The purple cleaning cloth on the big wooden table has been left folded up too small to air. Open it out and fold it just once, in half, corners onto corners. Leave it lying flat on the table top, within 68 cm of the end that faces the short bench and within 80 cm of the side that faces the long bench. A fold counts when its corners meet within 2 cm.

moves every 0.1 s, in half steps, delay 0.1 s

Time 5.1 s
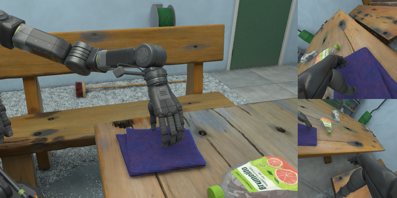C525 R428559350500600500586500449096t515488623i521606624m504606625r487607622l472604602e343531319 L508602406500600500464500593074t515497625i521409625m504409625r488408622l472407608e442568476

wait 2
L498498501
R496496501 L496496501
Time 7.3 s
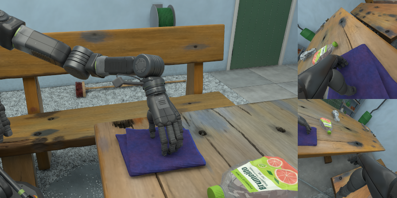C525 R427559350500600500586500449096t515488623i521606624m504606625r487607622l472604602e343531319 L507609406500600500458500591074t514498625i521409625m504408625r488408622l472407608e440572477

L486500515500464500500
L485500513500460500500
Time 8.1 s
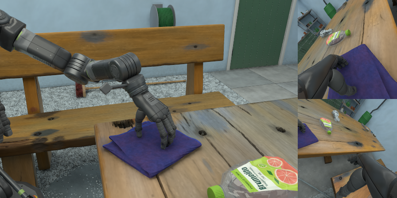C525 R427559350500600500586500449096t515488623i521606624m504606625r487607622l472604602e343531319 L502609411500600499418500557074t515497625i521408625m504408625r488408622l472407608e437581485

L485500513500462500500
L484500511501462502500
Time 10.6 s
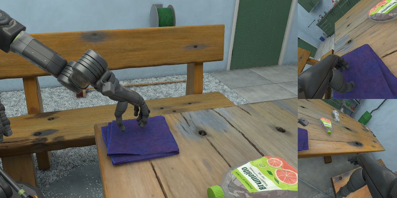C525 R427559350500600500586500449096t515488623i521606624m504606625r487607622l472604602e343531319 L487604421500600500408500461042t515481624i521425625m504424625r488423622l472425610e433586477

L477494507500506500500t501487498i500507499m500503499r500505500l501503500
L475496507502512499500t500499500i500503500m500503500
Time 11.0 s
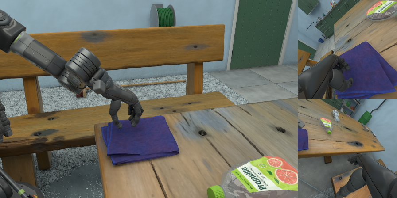C525 R427559350500600500586500449096t515488623i521606624m504606625r487607622l472604602e343531319 L483603422501600501406501466029t516474623i521431625m504429625r488430622l473428610e432588479

L475500507500528494500t501482496i500509498m500503499
L476502509502528493500t500498500i500502500m500501500
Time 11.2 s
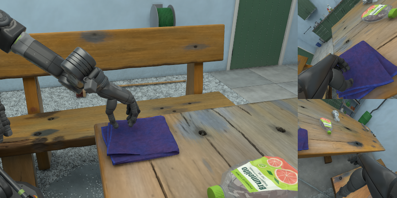C525 R427559350500600500586500449096t515488623i521606624m504606625r487607622l472604602e343531319 L481603423503600501403503476027t516473624i521432625m504430625r488430622l473428610e431589483

L475504507503528495500t499506502i500497501
L477502507501526496500t499510502
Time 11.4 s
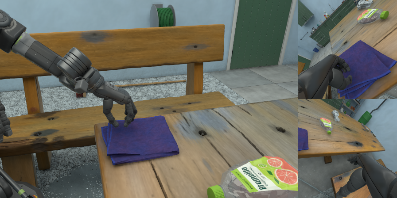C525 R427559350500600500586500449096t515488623i521606624m504606625r487607622l472604602e343531319 L478603424505600501401505485019t516467623i521435625m504432625r488430622l473428610e431590487

L485500505499518498500
Lt500502500i500499500
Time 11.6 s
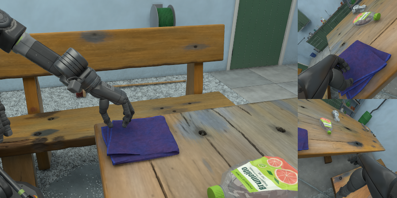C525 R427559350500600500586500449096t515488623i521606624m504606625r487607622l472604602e343531319 L476604424507600501400507494027t515474624i521432626m504431625r488430622l473428610e430591491

hold
hold
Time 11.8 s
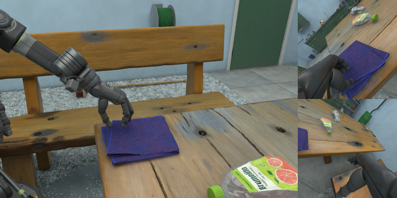C525 R427559350500600500586500449096t515488623i521606624m504606625r487607622l472604602e343531319 L476604424507600500400507496029t515475624i521431626m504431625r488430622l473428610e430592492

L495510497500496500500
L493522496500492500500
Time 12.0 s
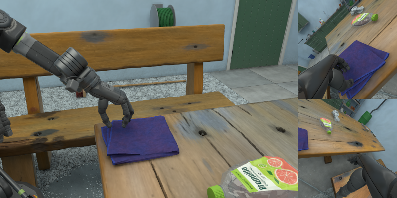C525 R427559350500600500586500449096t515488623i521606624m504606625r487607622l472604602e343531319 L476604424507600500400507495029t515475624i521431626m504431625r488430622l473428610e430592492

L494528495
L498522499
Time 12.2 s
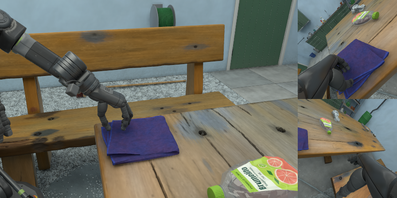C525 R427559350500600500586500449096t515488623i521606624m504606625r487607622l472604602e343531319 L475607424507600501400507492029t515475624i521431626m504431625r488430622l473428610e429593491

L498512501
hold
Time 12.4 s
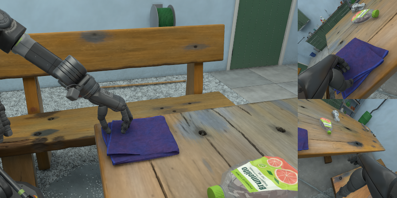C525 R427559350500600500586500449096t515488623i521606624m504606625r487607622l472604602e343531319 L475609423507600501401507492029t515475624i521431626m504431625r488430622l473428610e428594491

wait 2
Lt500495500i500506500m500504500r500505500l500504500
hold
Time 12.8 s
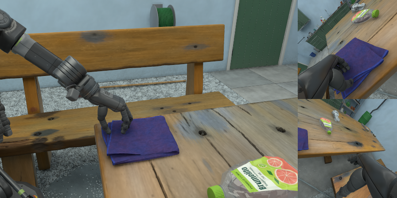C525 R427559350500600500586500449096t515488623i521606624m504606625r487607622l472604602e343531319 L475609423507600501401507492029t515475624i521431626m504431625r488430622l473428610e428594491

Lt500495500i500506500m500505500r500505500l500505500
Lt500495500i500507499m500505500r500505500l500505500
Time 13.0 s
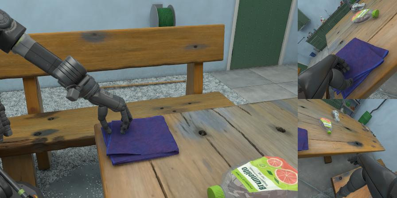C525 R427559350500600500586500449096t515488623i521606624m504606625r487607622l472604602e343531319 L475609423507600501401507492023t515472624i521435626m504434625r488434622l473431610e428594491

Li500507499m500505500r500505500l500506500
Lt500495500i500507500m500505500r500505500l500506500
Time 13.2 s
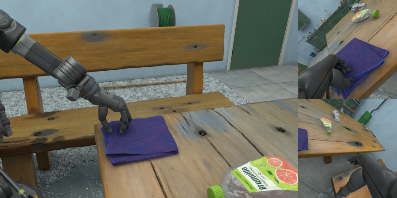C525 R427559350500600500586500449096t515488623i521606624m504606625r487607622l472604602e343531319 L475609423507600501401507492019t515471625i521437626m504436625r488437622l473434610e428594491

Lt500494500m500505500r500505500l500506500
Lt500493500i500507500m500505500r500505500l500506500
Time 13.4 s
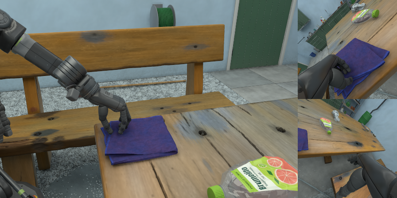C525 R427559350500600500586500449096t515488623i521606624m504606625r487607622l472604602e343531319 L475609423507600501401507492015t515469625i521440626m504439625r488440622l473438610e428594491

Lt500492499i500509499m500506500r500505500l500506499
Lt500491499i500510499m500506500r500505500l500506499
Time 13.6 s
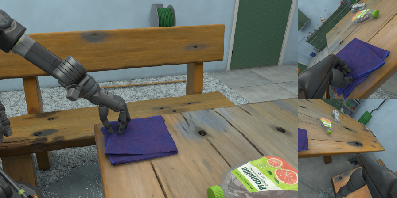C525 R427559350500600500586500449096t515488623i521606624m504606625r487607622l472604602e343531319 L475609423507600501401507492011t515468625i521442627m504441626r488443622l472442610e428594491

Lt500496499i500506498m500507499r500506500l500506500
Lt501496499m500508499r500506500
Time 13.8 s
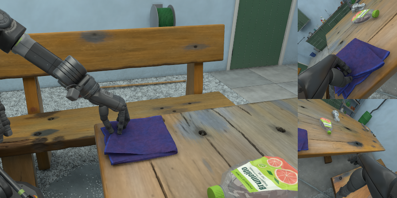C525 R427559350500600500586500449096t515488623i521606624m504606625r487607622l472604602e343531319 L475609423507600501401507492008t514466626i522444627m504443627r488446622l472446609e428594491

Lm500507499r500505500l500503500
Lt501495499i500502499m500503499
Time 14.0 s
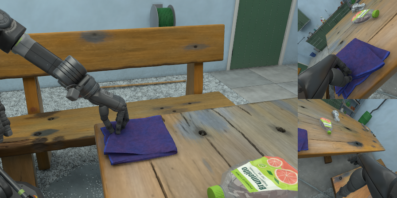C525 R427559350500600500586500449096t515488623i521606624m504606625r487607622l472604602e343531319 L475609423507600501401507492003t514466625i521448626m504447626r487450622l472449610e428594491

Lt503480494i499510496m501505497
Lt504467486i498517493m501509495
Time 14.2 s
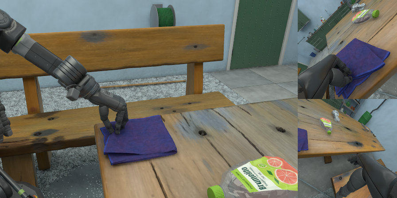C525 R427559350500600500586500449096t515488623i521606624m504606625r487607622l472604602e343531319 L475609423507600501401507492002t514466625i521450625m503448626r487453622l472451609e428594491

Lt506458478i497522489m501512493
hold
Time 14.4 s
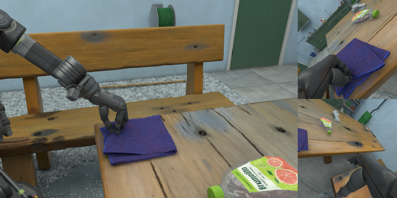C525 R427559350500600500586500449096t515488623i521606624m504606625r487607622l472604602e343531319 L475609423507600501401507492000t514464625i521450625m503449626r487453622l472451609e428594491

hold
Lm503509495
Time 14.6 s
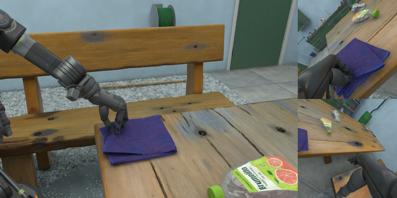C525 R427559350500600500586500449096t515488623i521606624m504606625r487607622l472604602e343531319 L475609423507600501401507492000t514463625i522449626m502450625r487453622l472451609e428594491

hold
hold
L504480501499500504500e513486496
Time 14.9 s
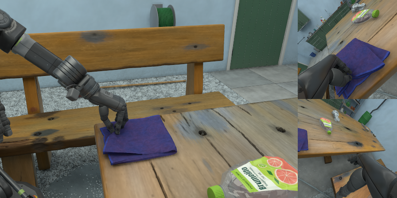C525 R427559350500600500586500449096t515488623i521606624m504606625r487607622l472604602e343531319 L475609423507600501401507492000t514463625i522449626m503450625r487453622l472451609e428594491

L509460504498500509500
L514450504498498509500
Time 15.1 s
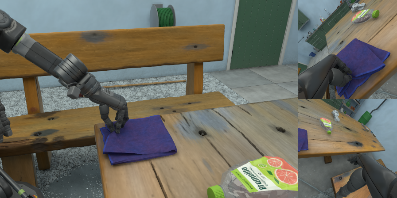C525 R427559350500600500586500449096t515488623i521606624m504606625r487607622l472604602e343531319 L476607423505600500400505492000t514463625i522449626m503450625r487453622l472451609e429593491

L509456504500498508500
L504472501
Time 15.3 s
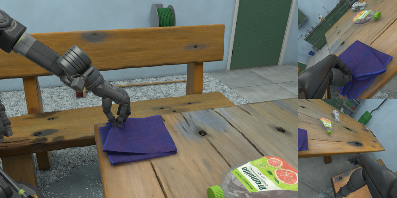C525 R428559350500600500586500449096t515488623i521606624m504606625r487607622l472604602e343531319 L477602424502600500400502491000t514463625i522449626m503450625r487453622l472451609e431591490

L500488500
hold
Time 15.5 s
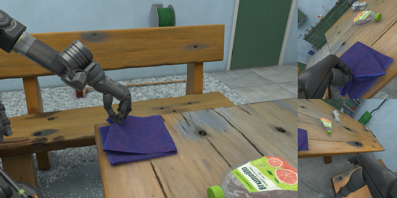C525 R427558350500600500586500449096t515488623i521606624m504606625r487607622l472604602e343531319 L478600424500600500400500491000t514463625i522449626m503450625r487453622l472451609e432589488

hold
L514474504
L529448508500498500500
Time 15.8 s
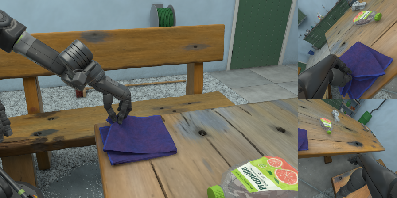C525 R427559350500600500586500449096t515488623i521606624m504606625r487607622l472604602e343531319 L478600424500600500400500491000t514463625i522449626m503450625r487453622l472451609e432589488

L548426513
L558420514500498500500
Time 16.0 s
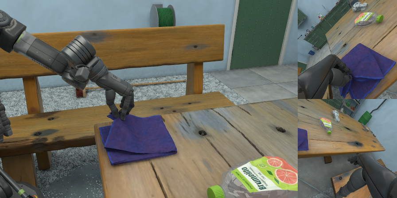C525 R427559350500600500586500449096t515488623i521606624m504606625r487607622l472604602e343531319 L481595424500600500400500491000t514463625i522449626m503450625r487453622l472451609e434586487

L572420517500496500500
L578426519
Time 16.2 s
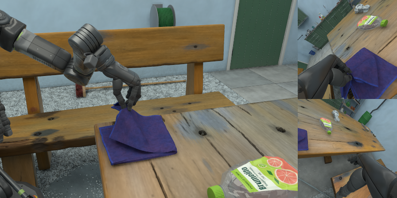C525 R427559350500600500586500449096t515488623i521606624m504606625r487607622l472604602e343531319 L487587426500600501401500490000t514463625i522449626m503450625r487453622l472451609e437581486

L588440522499496498500
L595452524499496498500
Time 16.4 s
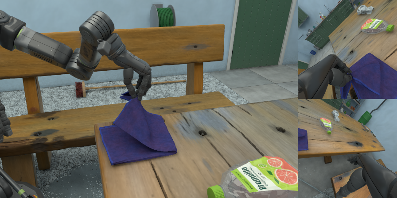C525 R427559350500600500586500449096t515488623i521606624m504606625r487607622l472604602e343531319 L495580427499600501401499489000t514463625i522449626m503450625r487453622l472451609e440574483

L599470523499496498500
L601484525499496498500
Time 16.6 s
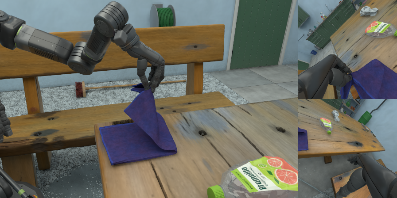C525 R427559350500600500586500449096t515488623i521606624m504606625r487607622l472604602e343531319 L505575429499600500401499487000t514463625i522449626m503450625r487453622l472451609e442568482

L603504524
L603520524499496496500
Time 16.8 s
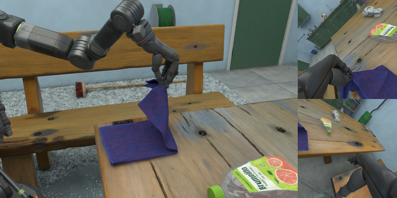C525 R427559350500600500586500449096t515488623i521606624m504606625r487607622l472604602e343531319 L515573432499600500401499486000t514463625i522449626m503450625r487453622l472451609e444562479

L597538524498496492500
L587550520497496484500
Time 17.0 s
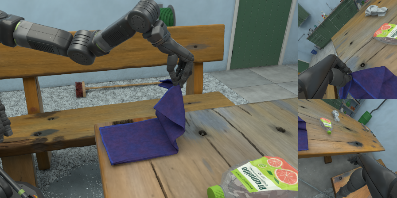C525 R427559350500600500586500449096t515488623i521606624m504606625r487607622l472604602e343531319 L526575434499600500401499485000t514463625i522449626m503450625r487453622l472451609e445557476

L577564521495496474500
L563570517492498467500
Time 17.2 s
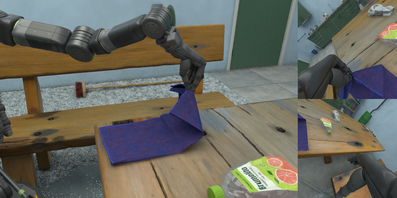C525 R427559350500600500586500449096t515488623i521606624m504606625r487607622l472604602e343531319 L536580436503600499401503483000t514463625i522449626m503450625r487453622l472451609e445554473

L549572517492498467500
L536566510493498469500
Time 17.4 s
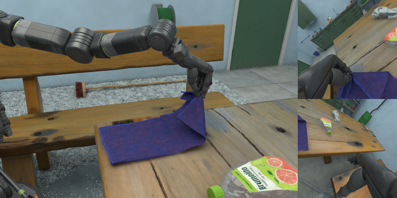C525 R427559350500600500586500449096t515488623i521606624m504606625r487607622l472604602e343531319 L543587438513599496402513482000t514463625i522449626m503450625r487453622l472451609e444557473

L525564507493498471500
L519562507492498473500
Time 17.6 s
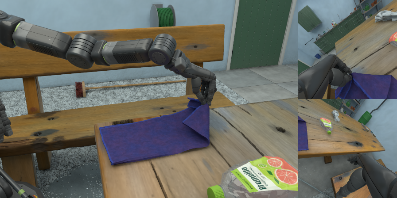C525 R427559350500600500586500449096t515488623i521606624m504606625r487607622l472604602e343531319 L548594439524597494404522481000t514462625i522449626m503450625r487453622l472451609e443562475

L517556508493498477500
L512544505494498481500
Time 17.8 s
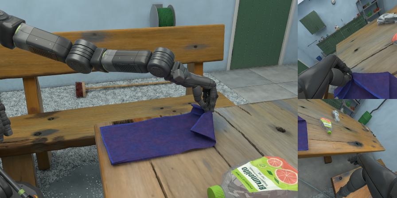C525 R427558350500600500586500449096t515488623i521606624m504606625r487607622l472604602e343531319 L551601439533594492407531480000t514462624i522449626m503450625r487453622l472451609e442567477

L504526501
hold
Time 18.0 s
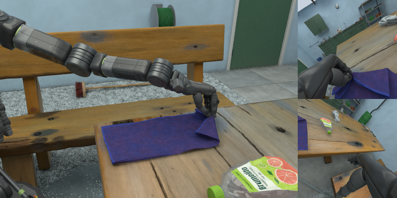C525 R427558350500600500586500449096t515488623i521606624m504606625r487607622l472604602e343531319 L553606440539591490409536479000t514462624i522449626m503450625r487453622l472451609e441570477

L498496501
hold
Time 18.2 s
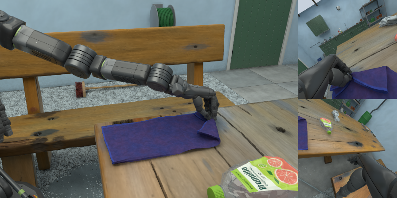C525 R427559350500600500586500449096t515488623i521606624m504606625r487607622l472604602e343531319 L553607440540591490410538478000t514462624i522449626m503450625r487453622l472451609e441571477

hold
hold
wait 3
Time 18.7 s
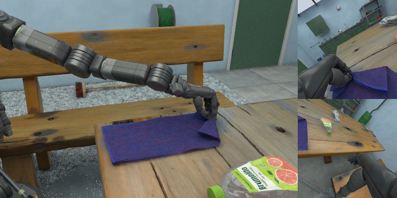C525 R427559350500600500586500449096t515488623i521606624m504606625r487607622l472604602e343531319 L553607440540591490410538478000t514462624i522449626m503450625r487453622l472451609e441571476

L496496501
hold
Lt505466483i497520491m502507496r500497500l500498501
L498494501t502489495i499497500m501490500r499485502l497487503
L501494502t500521501i500474501m500475501r498467502l498470502
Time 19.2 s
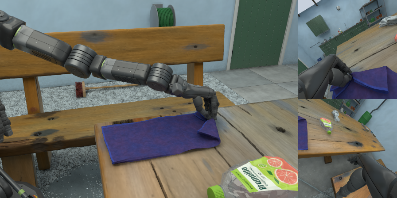C525 R427559350500600500586500449096t515488623i521606624m504606625r487607622l472604602e343531319 L553607440540591490410538478000t514462624i522449626m503450625r488452622l472450609e441571477

L501492502t500536500i500465499m500465500r499467500l500465499
L501492502t500537501i499469498m501473500r501478498l503475497
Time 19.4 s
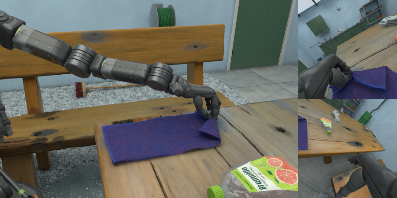C525 R427559350500600500586500449096t515488623i521606624m504606625r487607622l472604602e343531319 L553607440540591490410538478007t515462623i521441627m503439626r486437624l469436612e441570476

L501492502t500519499m501484499r502490498l502487497
L501486502r501493499l502494498
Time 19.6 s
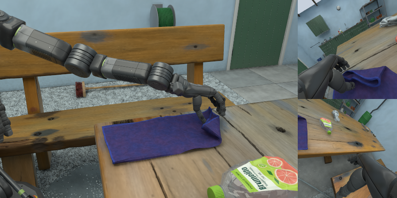C525 R427559350500600500586500449096t515488623i521606624m504606625r487607622l472604602e343531319 L554606440540591490410538478060t515491625i521416626m504416626r486418623l471414610e441570476

L498470501i500499500m500498500l501497499e505484503
L498454501
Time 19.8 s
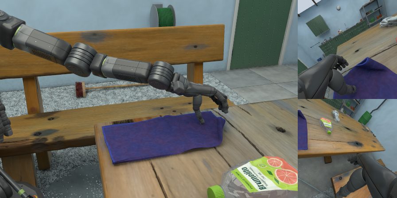C525 R427559350500600500586500449096t515488623i521606624m504606625r487607622l472604602e343531319 L554606440540591490410537478070t515496624i521411625m504411625r487414622l472410609e441569476

L495446504t500499500
L485448506502502499500r500499500
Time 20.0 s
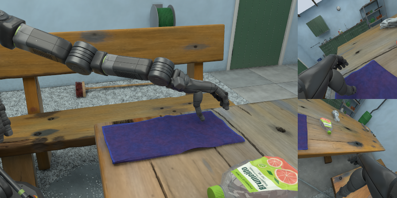C525 R428558350500600500586500449096t515488623i521606624m504606625r487607622l472604602e343531319 L554601440541591490410538478071t515497624i521411625m504410625r487411622l472409609e442567477

L465448508502506501500
L446448514506508505500
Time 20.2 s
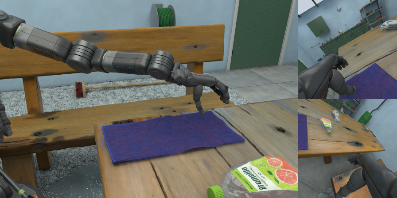C525 R427559350500600500586500449096t515488623i521606624m504606625r487607622l472604602e343531319 L553596440541591490410538479070t515496624i521411625m504410625r487411622l472409609e442567479

L424446518507512508500
L412444520507516508500e490516580
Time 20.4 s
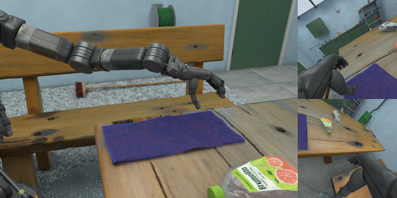C525 R428559350500600500586500449096t515488623i521606624m504606625r487607622l472604602e343531319 L548591442539591490409537482070t515496624i521411625m504410625r487410622l472409609e442570486

L406442519507516508500e490506578
L404444520509516510500
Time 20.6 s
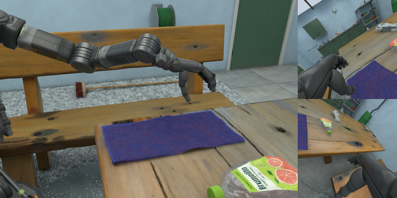C525 R427559350500600500586500449096t515488623i521606624m504606625r487607622l472604602e343531319 L540586444536593490407535487070t515496624i521411625m504410626r487410622l472409609e441572495

L406444519509516510500
L408444519507516510500
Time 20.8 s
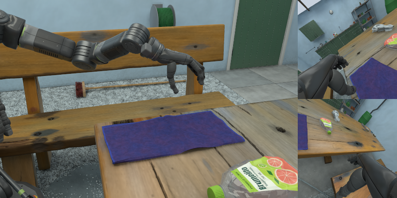C525 R427558350500600500586500449096t515488623i521606624m504606625r487607622l472604602e343531319 L530580446533594491406533493070t515496624i521411625m504411626r487410622l472409609e440572502

L411444518507516510500
L420450517507514508500
